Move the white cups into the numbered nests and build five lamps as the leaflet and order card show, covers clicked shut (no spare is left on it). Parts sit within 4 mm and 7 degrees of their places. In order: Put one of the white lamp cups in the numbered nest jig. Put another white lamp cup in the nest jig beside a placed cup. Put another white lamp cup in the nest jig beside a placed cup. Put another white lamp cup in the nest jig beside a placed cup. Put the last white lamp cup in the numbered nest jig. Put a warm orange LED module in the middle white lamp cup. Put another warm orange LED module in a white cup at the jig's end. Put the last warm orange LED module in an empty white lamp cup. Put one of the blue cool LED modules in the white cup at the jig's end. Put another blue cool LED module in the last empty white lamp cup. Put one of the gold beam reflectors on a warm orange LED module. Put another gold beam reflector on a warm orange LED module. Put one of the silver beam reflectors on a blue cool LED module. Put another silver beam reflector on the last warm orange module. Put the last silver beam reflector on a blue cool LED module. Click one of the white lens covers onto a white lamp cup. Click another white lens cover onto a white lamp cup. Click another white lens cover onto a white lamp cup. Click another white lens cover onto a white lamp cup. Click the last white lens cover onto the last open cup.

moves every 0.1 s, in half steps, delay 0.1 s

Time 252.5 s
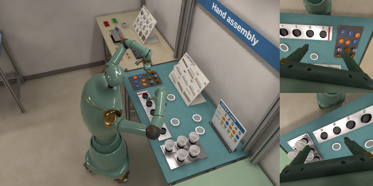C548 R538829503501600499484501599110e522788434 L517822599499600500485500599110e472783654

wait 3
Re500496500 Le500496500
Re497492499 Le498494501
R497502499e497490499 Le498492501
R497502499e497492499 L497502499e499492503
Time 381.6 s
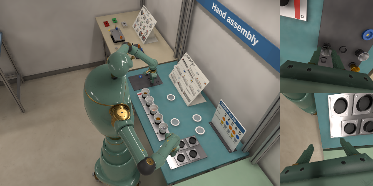C548 R552851426499600500589501545084e510771373 L533877636500600500470500595034e473778636

L499448425501506502500
L500456410500506500500
L499464402498506501500
L500468399498506501500
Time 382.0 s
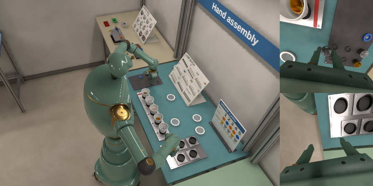C548 R552851426499600500589501545084e510771373 L533866619500600500473500596034e473775637

L499474397500506500500
L500476394500506500500e541494488
L500476394
L499478397498504501500
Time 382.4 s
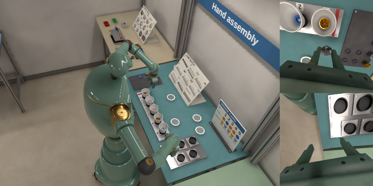C548 R552851426499600500589501545084e510771373 L533860597501600501478499597034e481774634

L499482397498506501500
L499482397498506501500
L500484394498506501500
L500488394500506500500
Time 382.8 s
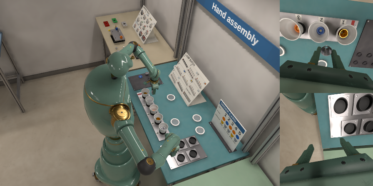C548 R552851426499600500589501545084e510771373 L533856574500600500481500598034e495775627

L499494397500506500500
L499502397498506501500
L499508413498506501500
L499512438
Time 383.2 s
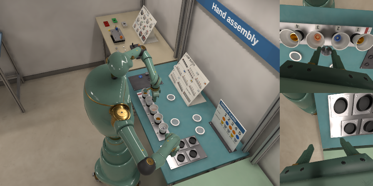C548 R552851426499600500589501545084e510771373 L533856551499600500486499599034e510777614

L498512464499502498500
L499506487
hold
hold
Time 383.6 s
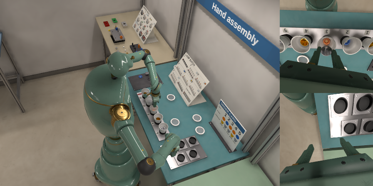C548 R552851426499600500589501545084e510771373 L533858545500600500487500599034e513779611

hold
L498520501
L498540501
L498544501
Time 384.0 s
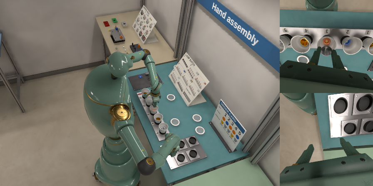C548 R552851426499600500589501545084e510771373 L533861545500600500487500599034e513782610

L500540500
L500536500
L498530501
L498516501
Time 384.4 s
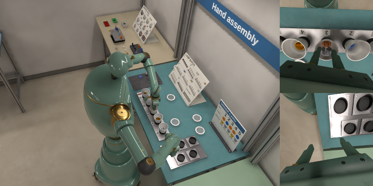C548 R552851426499600500589501545084e510771373 L533869545500600500487500599034e512787609

L500506500
hold
hold
hold
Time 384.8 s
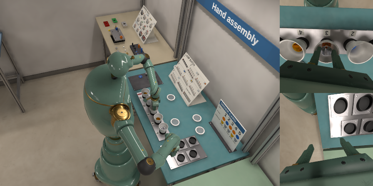C548 R552851426499600500589501545084e510771373 L533871545500600500487500599034e512787609

L498498501500500500514
L498498501500500500503
hold
hold
hold
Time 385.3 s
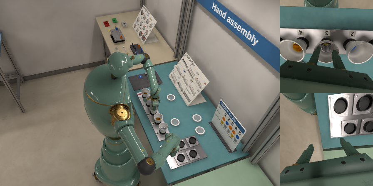C548 R552851426499600500589501545084e510771373 L533871545500600500487500599037e512787609

hold
L500478500500500500495
L499456507
L497452539500496500500
L492462576500492500517
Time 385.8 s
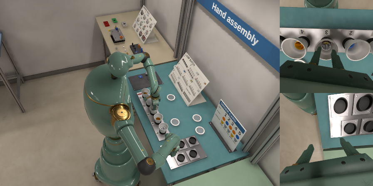C548 R552851426499600500589501545084e510771373 L533865547500600500487500599032e510782613

L490478600500492500500
L488492608500492500500
L489502610501490502500
L490506609501490502500
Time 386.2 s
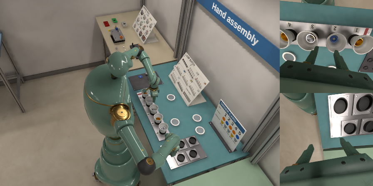C548 R552851426499600500589501545084e510771373 L531861568500600500480500598049e494778628

L489508607500492500500
L489510607500492500500
L489512610501490502500
L489512607503490501500
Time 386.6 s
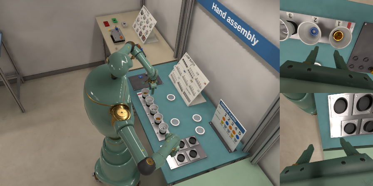C548 R552851426499600500589501545084e510771373 L529863592500600499474501597049e477775635

L490512609502492499500
L490512609500492500500
L490514609500490500500
L490514609502490499500e473490506
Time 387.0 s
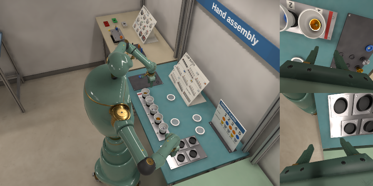C548 R552851426499600500589501545084e510771373 L527866616499600499467500595049e467774638

L489516610502492499500
L489516607500492500500
L489516607500490500500
L489516607502490499500
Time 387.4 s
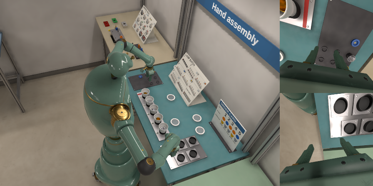C548 R552851426499600500589501545084e510771373 L524870640500600499461501592049e464774638

L489520607502492499500
L490522600502492499500
L493518577502494499500
L496514553501496502500
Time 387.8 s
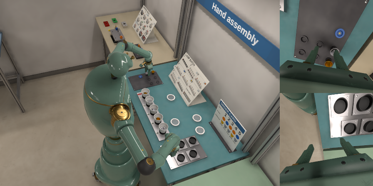C548 R552851426499600500589501545084e510771373 L522874662500600499455501589049e468778637

L499506526
L499502507502500499500
hold
hold
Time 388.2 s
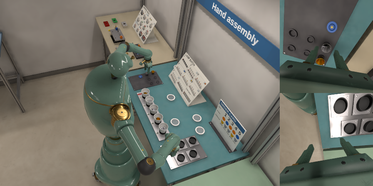C548 R552851426499600500589501545084e510771373 L522875667500600500454500589049e470779637

L500512500
L502522499
L502524499
L502522499
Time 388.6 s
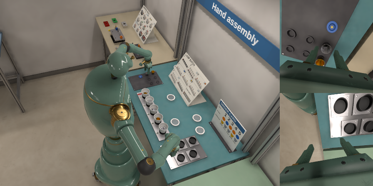C548 R552851426499600500589501545084e510771373 L522878667500600500454500589049e472782636

L499514498
hold
hold
L500498500500500500481
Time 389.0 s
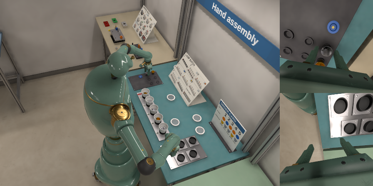C548 R552851426499600500589501545084e510771373 L522881667500600500454500589049e473783635

hold
hold
hold
L500496500500500500495
L499478498
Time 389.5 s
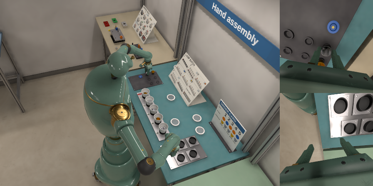C548 R552851426499600500589501545084e510771373 L522881667500600500454500589034e473783635

L500458491
L499446462500504500500e466458517
L501444428500508500500e456454516
L500452406498510501500e460466511
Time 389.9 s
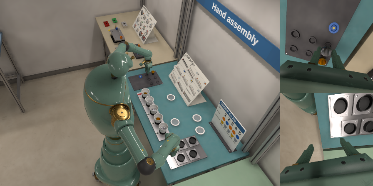C548 R552851426499600500589501545084e510771373 L522872661500600501456500590034e465775638

L501460396498510501500
L502468393498512501500
L502472391498512501500
L502476391498512501500
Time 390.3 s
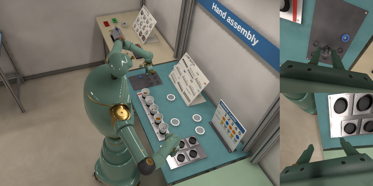C548 R552851426499600500589501545084e510771373 L523863639501600501464500593034e460771639

L504478390498510501500
L503478388498510501500
L501480389498512501500
L503484388500512500500
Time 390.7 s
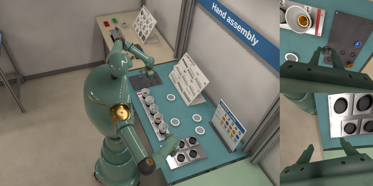C548 R552851426499600500589501545084e510771373 L524858615500600500471500596034e463771639

L503484388500510500500e556504489
L504486390498510501500e566500486
L503490388498512501500
L501498389498512501500
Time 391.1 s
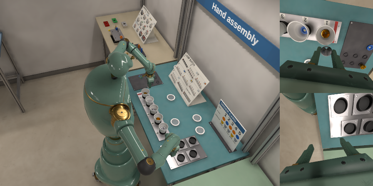C548 R552851426499600500589501545084e510771373 L524855591500600500479500598034e477772636

L503504395498510501500
L502512418500508500500
L501514444500506500500
L499508473
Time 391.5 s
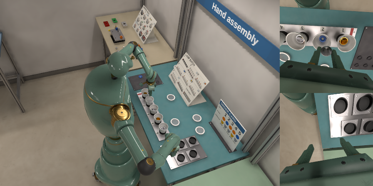C548 R552851426499600500589501545084e510771373 L525857571500600501486499599034e492776629

L498502492
hold
hold
L498520501
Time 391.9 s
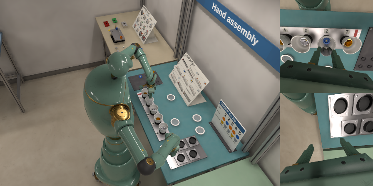C548 R552851426499600500589501545084e510771373 L525857569500600500487500599034e493776628

L497540502
L497546499
L498542501
L498536501
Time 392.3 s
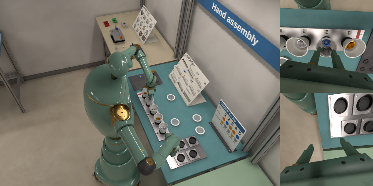C548 R552851426499600500589501545084e510771373 L524866568500600500487500599034e493782627

L500530500
L500518500
hold
hold
